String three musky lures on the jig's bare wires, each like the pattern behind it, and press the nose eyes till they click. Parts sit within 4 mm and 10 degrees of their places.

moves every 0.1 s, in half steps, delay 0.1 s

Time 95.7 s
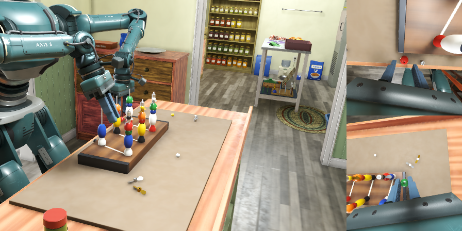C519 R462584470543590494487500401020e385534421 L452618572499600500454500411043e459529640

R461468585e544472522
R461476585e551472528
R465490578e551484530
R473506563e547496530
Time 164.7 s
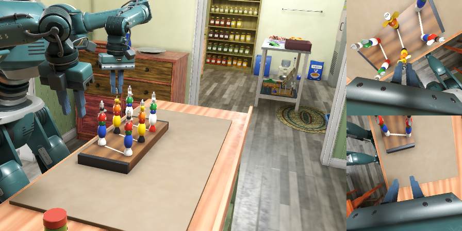C519 R443573440508597524596500470030e366534416 L454583525500600501409501459011e466518598

L500512500
L500512500
L500512500
L500510500
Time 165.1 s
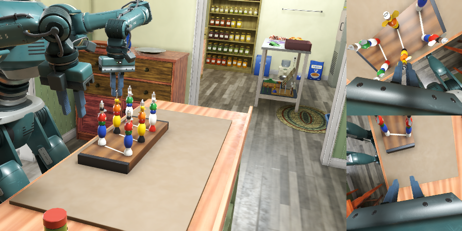C519 R443573440508597524596500470030e366534416 L454585525500600501409501459011e467519598

L500506500
hold
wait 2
L500502500
L500508500
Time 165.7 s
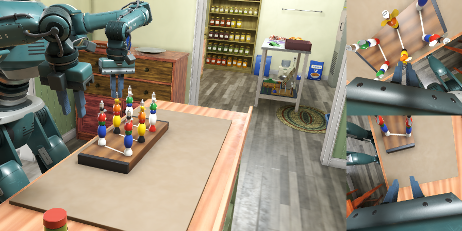C519 R443573440508597524595500470030e366534416 L454586525500600501409501459011e467520598

L500510500e499498498
L500512500
L501516502
L501520502
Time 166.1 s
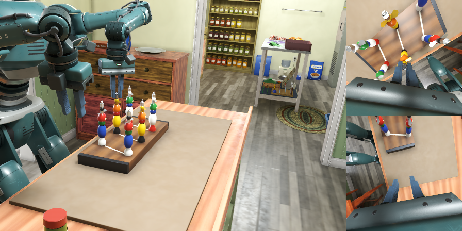C519 R443573440508597524596500470030e366534416 L454587524501600501409501459011e467519598

L501524502
L501528502
L501532504
L502502499500500500500
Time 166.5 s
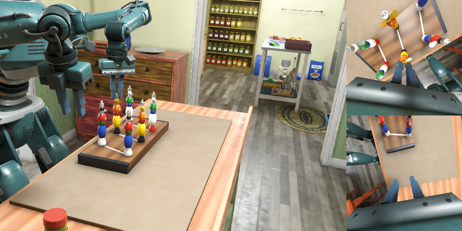C519 R443573440508597524596500470030e366534416 L455587524501600501409501459011e467519597

L501502502
L500502500500500500500
hold
hold
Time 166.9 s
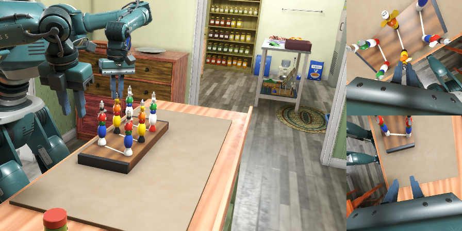C519 R443573440508597524595500470030e366534416 L454587524501600501409501459011e467520598

hold
L500502500500500500519
L501502502
hold
hold
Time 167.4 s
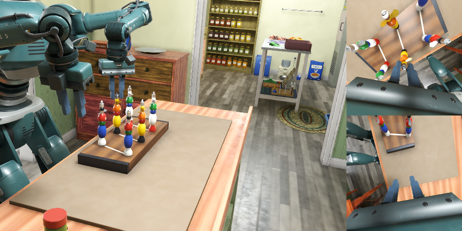C519 R443573440508597524595500470030e366534416 L455587524501600501409501459023e467520598

L498498501
L502484506501500502500
L506466513501500502520
L519452534
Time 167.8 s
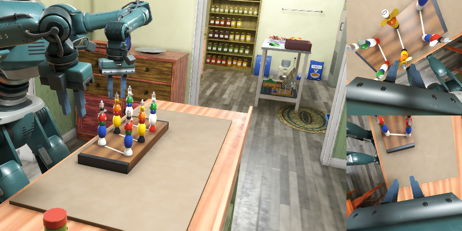C519 R443573440508597524596500470030e366534416 L455586525500600501409501459030e467519598

L530446558
L539450572e490480576
L542456577e487484579
L543460579e482488579
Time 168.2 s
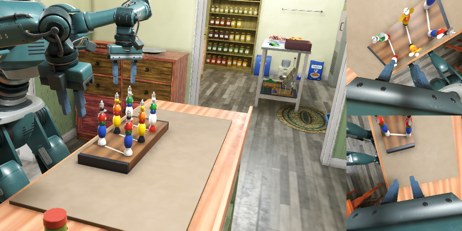C519 R443573440508597525596500470030e366534416 L461575536500600501409500459050e465515611

L543462579
L539462580
L537462581
L532466572
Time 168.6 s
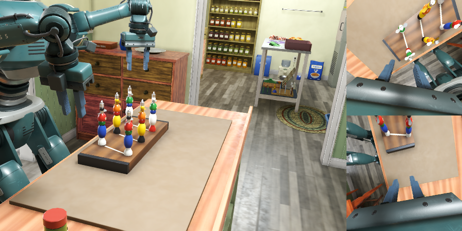C519 R443573440508597525596500470030e366534416 L470566553500600501409500459050e461514628

L527470561
L518478545
L511486530
L506494513
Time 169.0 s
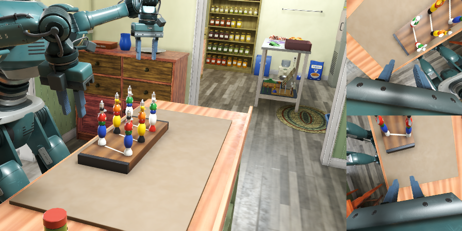C519 R443573440508597524595500470030e366534416 L476560567500600501409500459050e456515639

L503498503
hold
hold
hold
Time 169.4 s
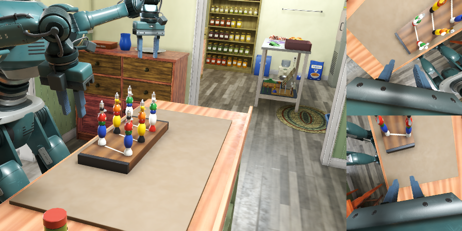C519 R443573440508597524595500470030e366534416 L477559569500600502409500459050e456515640

hold
hold
hold
hold
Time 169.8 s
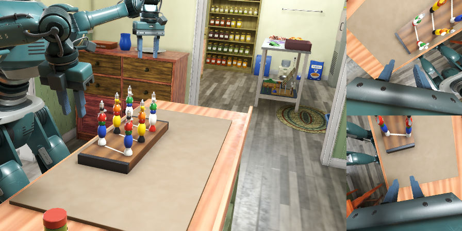C519 R443573440508597524596500470030e366534416 L477559569500600502409501459050e456515640

hold
hold
hold
hold
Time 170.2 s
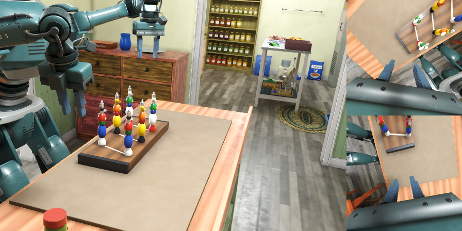C519 R443573440508597524596500470030e366534416 L477559569500600502409501459050e456515640

done
